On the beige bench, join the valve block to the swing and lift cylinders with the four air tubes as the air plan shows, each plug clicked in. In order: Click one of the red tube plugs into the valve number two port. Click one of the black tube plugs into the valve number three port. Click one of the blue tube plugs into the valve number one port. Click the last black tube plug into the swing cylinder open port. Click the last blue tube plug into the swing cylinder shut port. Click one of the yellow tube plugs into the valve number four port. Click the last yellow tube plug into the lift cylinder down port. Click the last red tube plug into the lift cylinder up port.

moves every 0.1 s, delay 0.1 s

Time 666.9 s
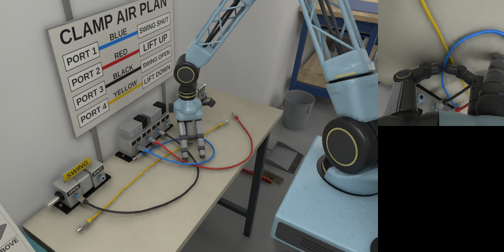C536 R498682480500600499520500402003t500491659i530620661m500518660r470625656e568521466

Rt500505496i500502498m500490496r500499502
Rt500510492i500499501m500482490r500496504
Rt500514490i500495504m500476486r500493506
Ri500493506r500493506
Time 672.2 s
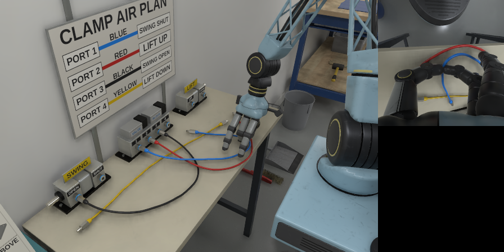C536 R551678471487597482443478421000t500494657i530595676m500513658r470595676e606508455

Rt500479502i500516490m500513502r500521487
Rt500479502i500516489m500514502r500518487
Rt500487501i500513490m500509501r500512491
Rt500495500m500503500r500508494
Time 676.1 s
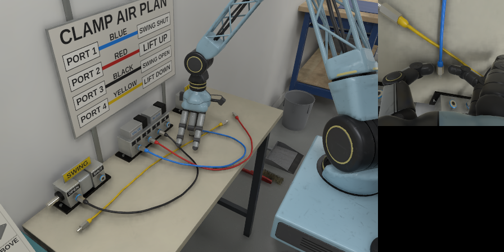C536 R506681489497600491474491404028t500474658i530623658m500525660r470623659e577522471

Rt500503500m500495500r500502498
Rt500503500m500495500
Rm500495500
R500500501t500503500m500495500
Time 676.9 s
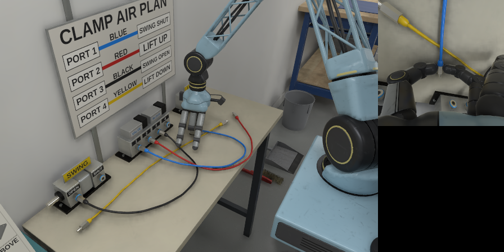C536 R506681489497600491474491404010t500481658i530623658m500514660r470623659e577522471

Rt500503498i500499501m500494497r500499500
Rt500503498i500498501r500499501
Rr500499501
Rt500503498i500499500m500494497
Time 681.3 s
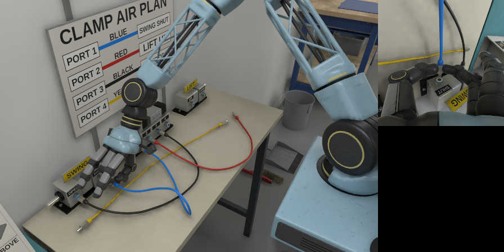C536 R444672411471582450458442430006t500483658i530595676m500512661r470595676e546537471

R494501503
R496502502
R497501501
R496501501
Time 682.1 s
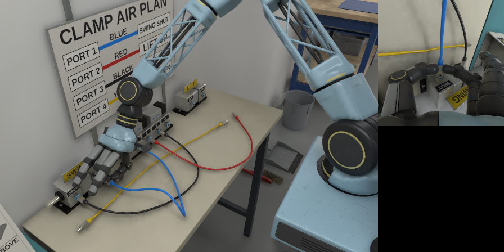C536 R441673413471582450458442430006t500483658i530595676m500512661r470595676e544538471

hold
hold
R497500502
R495500503
R494500504
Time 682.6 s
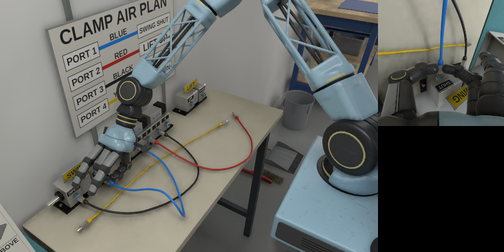C536 R440673414470582451458442430006t500483658i530595676m500512661r470595676e543539471

R493500505
R492500505
R491500506
R492500505
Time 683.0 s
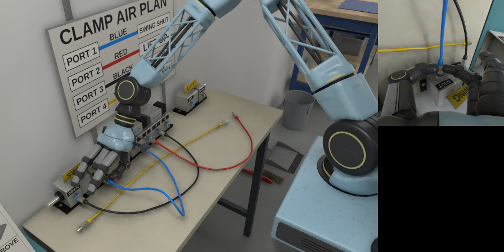C536 R439673414471582450458442430006t500483658i530595676m500512661r470595676e543539471

hold
R497499502
R499499501
R501500499
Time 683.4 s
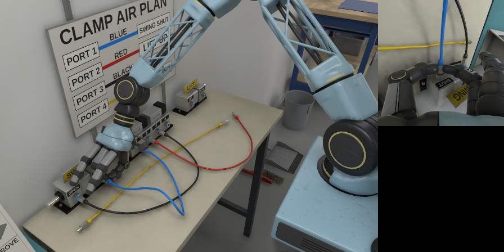C536 R438673415471582450457442430006t500483658i530595676m500512661r470595676e543539471

R502500499
R503500499500499500500
hold
hold
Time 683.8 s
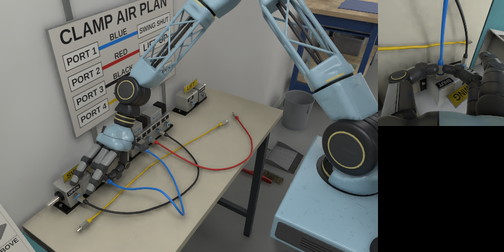C536 R439673415470582451458442430006t500483658i530595676m500513661r470595676e543539471

hold
hold
R501500499t500508496i500499500m500486492
R500500500t500501500i500499500m500498500
Rt500499500i500501500m500501500
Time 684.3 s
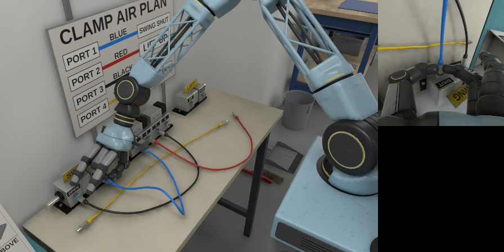C536 R439673415471582450458442430006t500483658i530595676m500512661r470595676e543539471

R500500500i500501500
Rt500499500m500501500
Rt500498500m500501500
Rt500495500m500505500
Rt500490501i500514493m500510499r500514492
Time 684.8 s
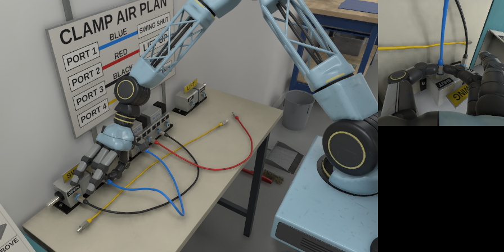C536 R439673415471582450458442430009t500482658i530596676m500514661r470595676e543539471

Rt500489500i500517491m500513499r500517491
Rt500493500i500520487m500508500r500517490
Rt500497499i500516488m500504500r500516489
Ri500512490r500513490
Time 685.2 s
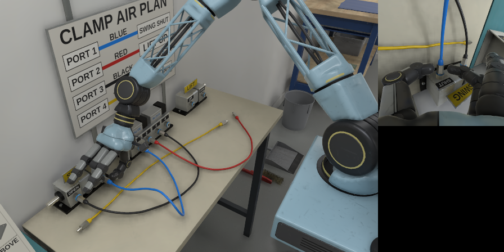C536 R439673415471582450458442430030t500472658i530611668m500525660r470611668e543539471

R503496502i500508493r500510492
R506491503i500505496
R512484500502496500500r500502498
R518479494504491501500r500502498
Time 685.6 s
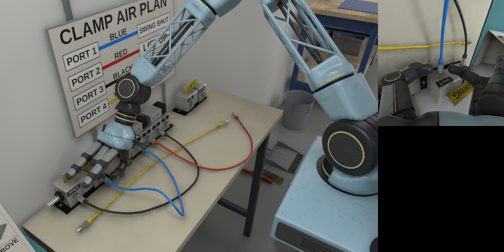C536 R440671415471582450458442430031t500472657i530623658m500526660r470623659e545538471

R520479486508482502500
R519483480511473503500r500501499e500480477
R513488475513468503500e492484473
R509490472513467504500e487487471
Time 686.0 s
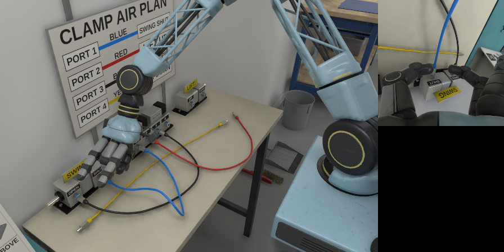C536 R448663410479586453479449417031t500472657i530625657m500526660r470625657e548530465

R503492471513467504500e482491471
R496494470514467503500e477495470
R490497469514468503500e473500469
R486498470514468504500
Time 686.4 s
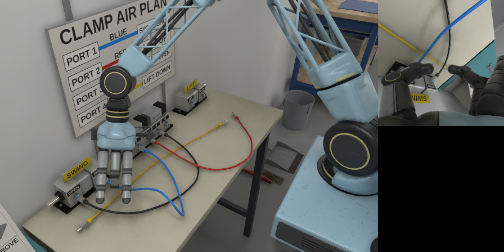C536 R450660399494593464524466409031t500472657i530625657m500526660r470625657e542526454

R483500472514467504500
R481503474514467504500
R479507476514468504500
R479510480513469504500
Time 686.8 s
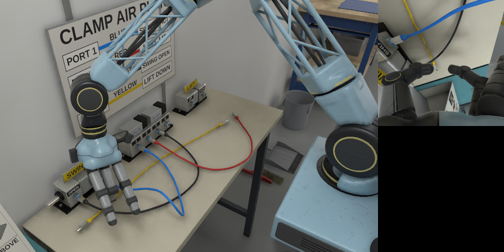C536 R443660388502598482566485426031t500472657i530625657m500526660r470625657e529528442

R479513485511474504500
R480517490509481503500
R484515494506489502500
R488512497
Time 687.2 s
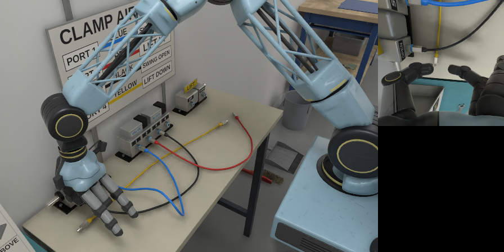C536 R435665382501600498589498455031t500472657i530625657m500526660r470625657e518534433

R494507500500499501500
hold
R500500500500500501500
hold
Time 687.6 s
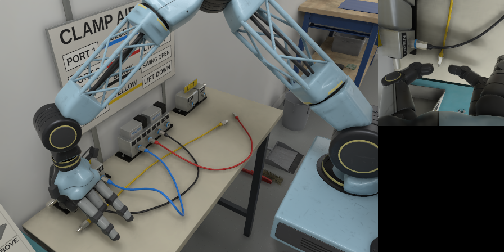C536 R431669381500600500591500459031t500472657i530625657m500526660r470625657e515537431

hold
R500504500500499500500
R501509500
R501516501500497500500
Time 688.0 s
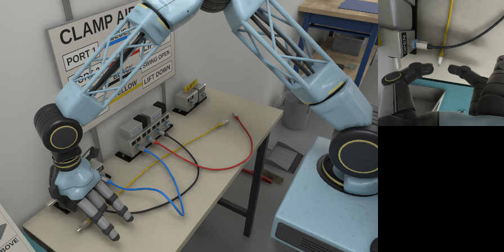C536 R431669381500600500591500459031t500472657i530625657m500526660r470625657e515537431

R501520501500496500500
R501521501500496500500
R501519501
R501513501
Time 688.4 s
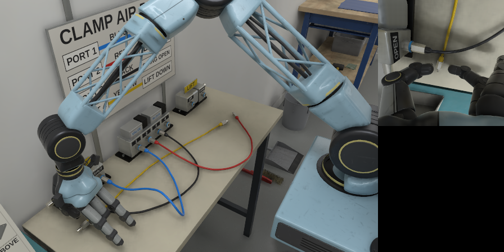C536 R431677382500600500593500463031t500472657i530625657m500526660r470625657e512541432

R500508500
R500504500
R500502500
hold
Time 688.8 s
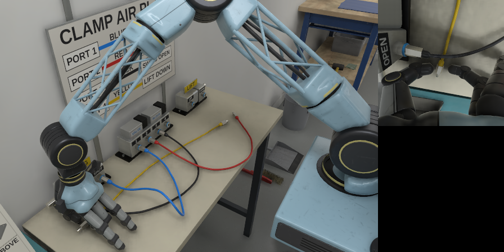C536 R431681382500600500593500464031t500472657i530625657m500526660r470625657e510543432

hold
Rt500502501m500497500
Rt500505501m500495500
Rt500505500m500495500
Rm500495500
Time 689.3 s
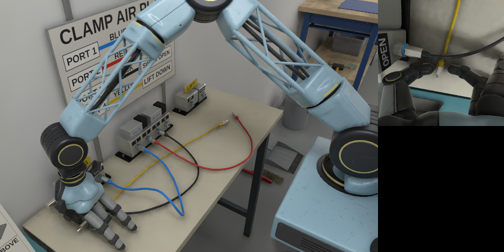C536 R432681382500600500593500464028t500473658i530625657m500524660r470625657e510543432

Rt500503500m500495500
Rt500503500m500495500
Rt500503500m500495500
Rt500504500m500495500
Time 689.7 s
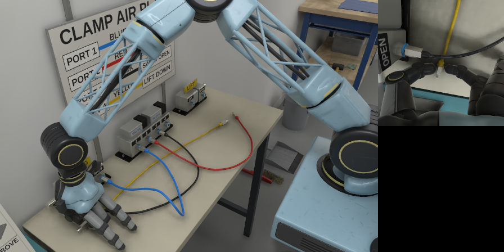C536 R432681382500600500593500464018t500477658i530625657m500518660r470625657e510543432

Rt500504500m500495500
Rt500504500m500495500
Rt500500499m500498499
Rt500502498i500497502m500495497r500497503
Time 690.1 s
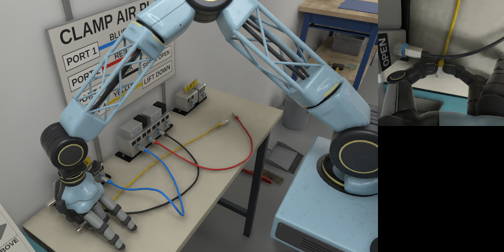C536 R432681382500600500593500464010t500480659i530625657m500514661r470625657e510543432

Rt500504497i500495504m500493496r500495504
Rt500504498i500494505m500494497r500494505
Rr500496503
Rt500504498i500495504m500494497r500496503
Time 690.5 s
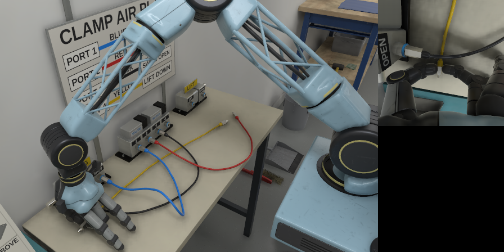C536 R432681382500600500593500464008t500481658i530621660m500512660r470620661e510543432

Rt500505498i500495504m500493497r500495504
R500499500r500495504
Rt500506497i500496503m500492496r500496503
R500499500t500506497i500496503m500490495r500496503
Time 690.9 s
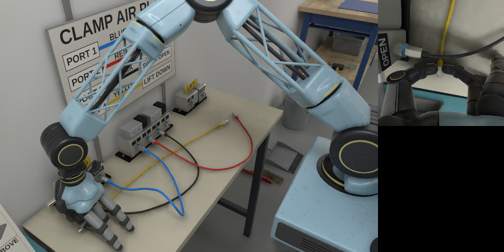C536 R432681382500600500593500464007t500481658i530616664m500512660r470616664e510543432

hold
Rt500507496i500496503m500489494r500496503
hold
R500499500t500509496i500496503m500487493r500496503
R502496499
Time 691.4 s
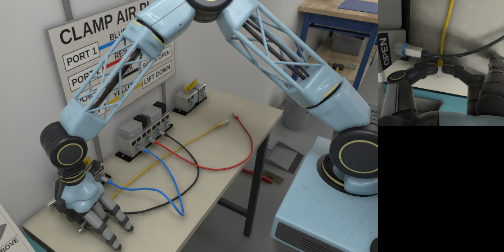C536 R432681382500600500593500464007t500481658i530613666m500512660r470613666e510543432

R505491497t500509495m500486492
R513485495499502501500t500509495i500498501m500485491r500498501
R521481493497508500500
R527479492493519497500t500510494i500498501m500483490r500498501
